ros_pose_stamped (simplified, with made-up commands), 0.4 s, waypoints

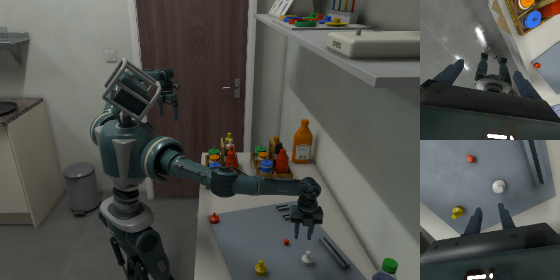R 284 -722 156, 0 1 -100, 64 -77 -1, 36. L 334 114 407, 0 0 -100, 0 -100 0, 110. Base. Camera -642 -1172 982, 64 65 -41, 71 -71 -1
right_pose: {position: {x: 0.2839, y: -0.7219, z: 0.1555}, orientation: {x: -0.939, y: -0.343, z: -0.004, w: 0.006}}
right_gripper: {position: 0.0360}
left_pose: {position: {x: 0.3338, y: 0.1139, z: 0.4073}, orientation: {x: 1.000, y: 0.000, z: 0.000, w: 0.000}}
left_gripper: {position: 0.1100}
base: {forward: 0.0000, left: 0.0000, turn_left: 0.000}

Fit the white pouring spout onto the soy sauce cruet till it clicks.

right_pose: {position: {x: 0.2977, y: -0.7196, z: 0.1582}, orientation: {x: -0.958, y: -0.287, z: -0.001, w: -0.003}}
left_pose: {position: {x: 0.3338, y: 0.1140, z: 0.4067}, orientation: {x: 1.000, y: 0.000, z: 0.000, w: 0.000}}
base: {forward: 0.0001, left: 0.0001, turn_left: 0.000}
